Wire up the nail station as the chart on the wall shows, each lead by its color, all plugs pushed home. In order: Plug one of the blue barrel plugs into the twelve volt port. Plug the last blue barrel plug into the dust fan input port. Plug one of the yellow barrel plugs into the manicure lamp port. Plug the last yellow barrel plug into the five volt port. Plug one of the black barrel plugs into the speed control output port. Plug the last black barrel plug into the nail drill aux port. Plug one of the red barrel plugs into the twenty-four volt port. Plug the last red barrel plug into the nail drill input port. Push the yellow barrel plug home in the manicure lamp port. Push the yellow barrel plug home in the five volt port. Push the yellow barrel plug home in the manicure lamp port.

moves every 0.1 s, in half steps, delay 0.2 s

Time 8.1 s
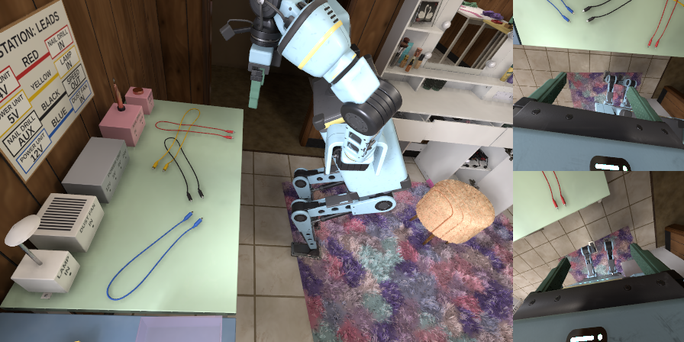C546 R536603508500600499517501599110e567586568 L512589406501600499516500599110e573571376

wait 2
L502500496
L504498488501502502500
L506498481504502502500
L509498474505504504500e518504480
L510498469506504505500e525506476
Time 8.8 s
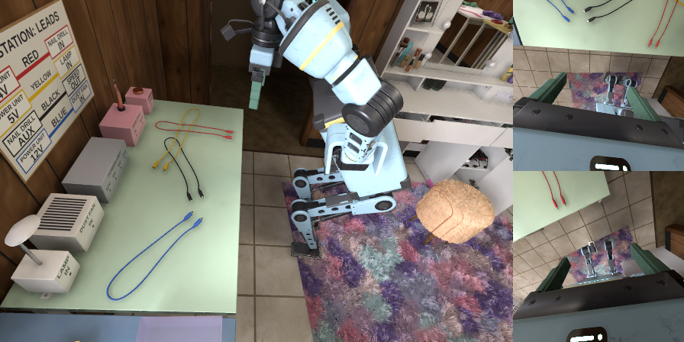C546 R536603509500600499517501599110e567586568 L513589404500600500517500599110e573571375

L513496462506506505500e526510470
L516498455509508506500e529514464
L520502450510508508500e534518458
L523506448511510509500e536522454
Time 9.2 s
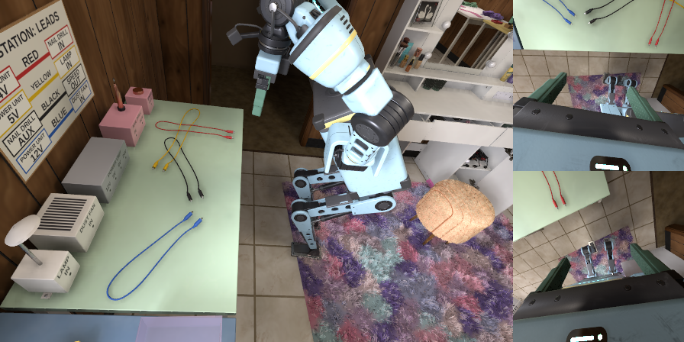C546 R536603509500600499517501599110e567586568 L516588395496600506522495597110e580574368

L522508447513512508500e538528452
L523512445514516510500e537534451
L523518445515518512500e537542448
L523524448516520513500e536548446
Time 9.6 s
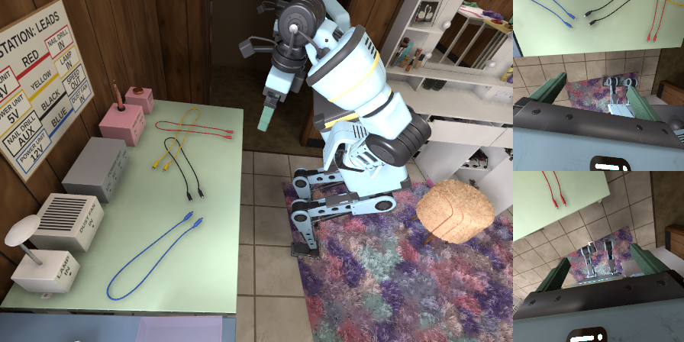C546 R536603508500600499517501599110e567586568 L520590385491598515529488595110e586578360

L522530454516522513500e533554446
L520536458516524516500e530560448
L515540465517528518500e524568450
L512544475518532519500e515574454
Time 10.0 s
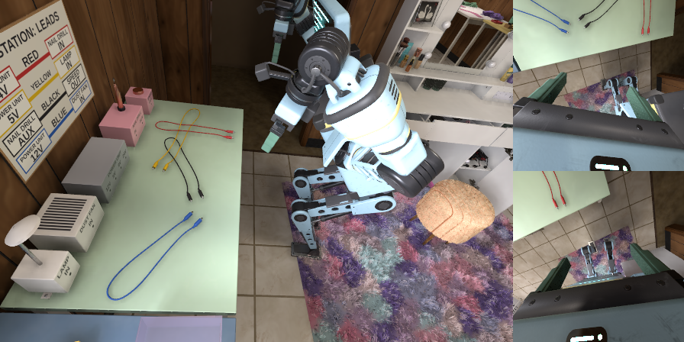C546 R536603508500600499517501599110e567586568 L525596374483594531548480585110e595592345

L507546486516536520500e508580458
L502548496517538522500e499582462
L498546511517542525500e490584468
L492544524516544528500e480586475
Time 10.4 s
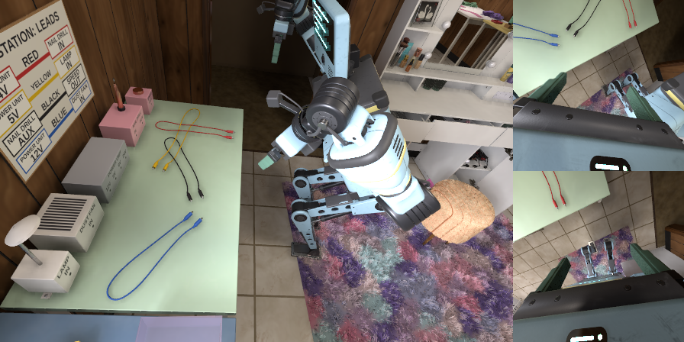C546 R536603508500600499517501599110e567586568 L527605370480587546569479570110e597605338

L490540538516548530500e469582483
L487534552513550533500e459578489
L489526566512552535500e446572496
L489520576510552537500
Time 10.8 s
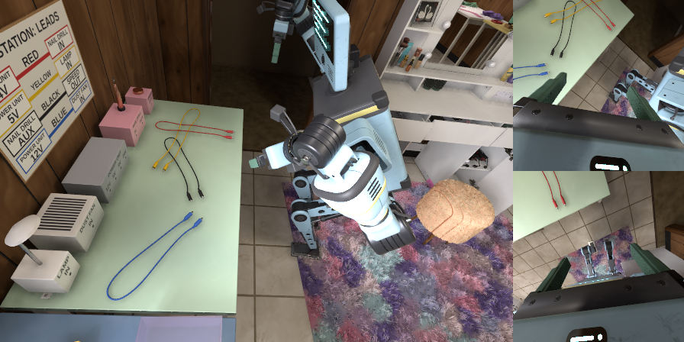C546 R536603508500600499517501599110e567586568 L525615378482574565593492535110e590627332

L490516582509552535500e433558512
L491512586508552533500e426548519
L490512589504552531500e423534526
L488516586500546524500e420520532
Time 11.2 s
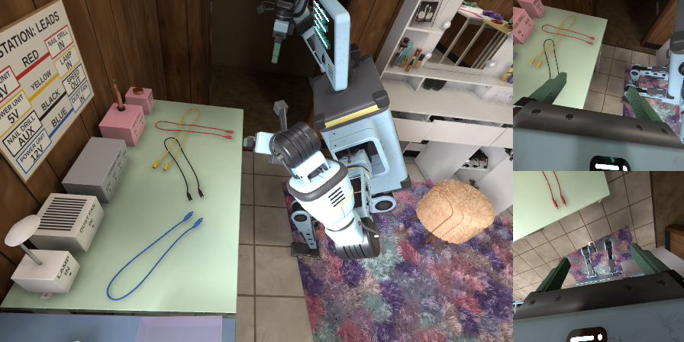C546 R536603508500600499517501599110e567586568 L523618393490566575599514501110e580637333

L485520578497540517500e429508534
L484524569494534509500e438500533
L483530557489526502500e448494530
L479534548487520499500e453490530
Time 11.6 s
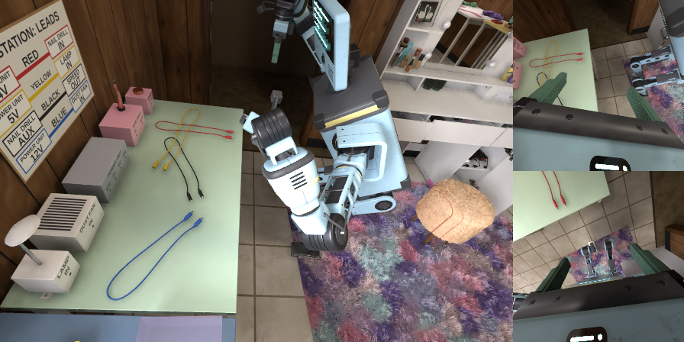C546 R536603508500600499517501599110e567586568 L520623413507567574589529466110e560642342

L480534542486518497500e460484527
L483536538483516497500e461484529
L485532535483514497500e466482528
L487530531483512497500e471480525
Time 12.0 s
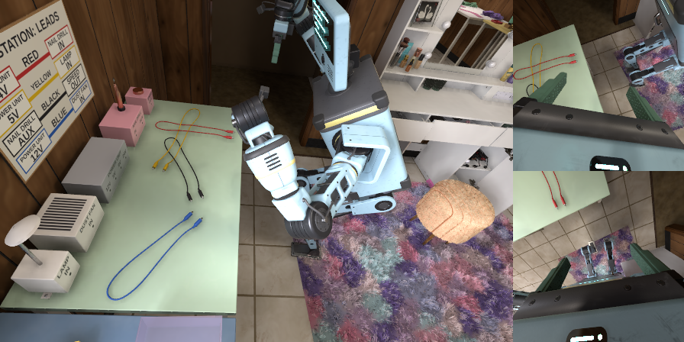C546 R536603508500600499517501599110e567586568 L517630421517573566584524451110e553640346

L486530526482512498500e476480521
L489528522483510500500e475478524
L490524521483510500500e480480521
L494524519483510500500e480476523
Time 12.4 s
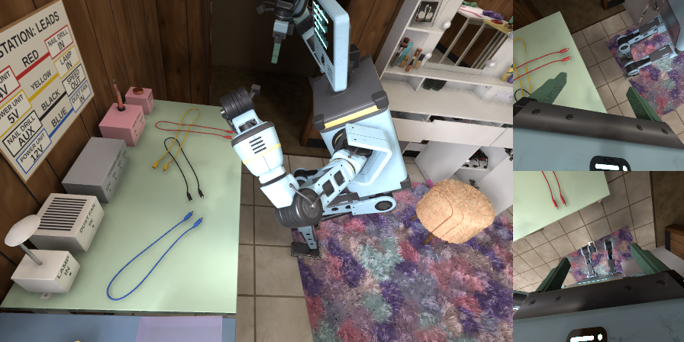C546 R536603508500600499517501599110e567586568 L513637428525581553579515440110e545635354

L493522514484508501500e485480517
L492518513486506500500e488482515
L494516509487506499500e488486515
L493512507488506501500e492480513
